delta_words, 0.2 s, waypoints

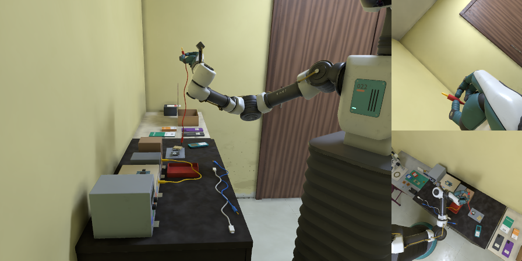R -56 28 1206, -78 -12 61, 62 -26 74, 0, tips 18 35 106, 19 55 108, 7 45 66, -10 42 58, -21 41 53. Base. Camera 538, 0 30 96, 100 -1 0

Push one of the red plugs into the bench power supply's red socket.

R left 1 near 1 tipaway 0 open 1t500503499i501497498m500500500r500500500l500500500 B532555460
